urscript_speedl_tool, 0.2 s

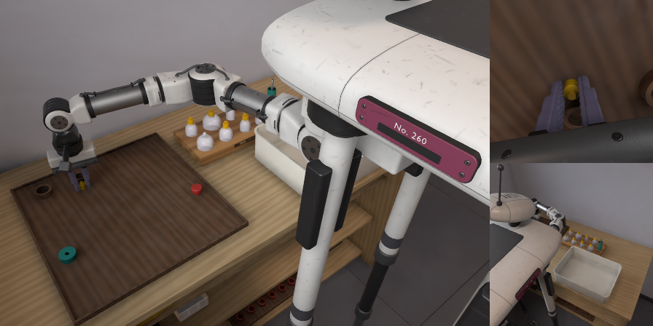R -433 748 794, 0 100 0, -90 0 -45, 17. Base. Camera 1528, 1 64 77, 100 -1 0

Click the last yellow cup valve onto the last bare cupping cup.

speedl(in_tool([-0.001, -0.005, -0.019, 0.00, 0.00, 0.00]), a=5)
rq_move(236)
set_base([0.000, 0.000, 0.00])
